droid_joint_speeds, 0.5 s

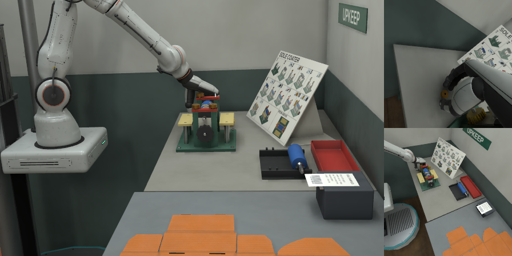R joints -20 10 124 44 17 -67, 546 246 29, 0 -1 -100, 78 63 0, 36, tips 21 38 176, 34 95 178, 9 95 178, -14 57 93, -31 56 84. Torso joints 441. Base. Camera 669 -1569 532, -9 96 -28, 100 8 -5

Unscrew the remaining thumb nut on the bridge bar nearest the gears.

[-0.11, -0.12, 0.01, -1.19, -0.08, 1.57, 0.81, 0.002, 0.018, -0.002, -0.002, -0.011, -0.002, 0.000, -0.011, -0.002, -0.001, 0.002, -0.005, 0.000, 0.000, -0.006, 0.000, 0.000, 0.000, 0.000]
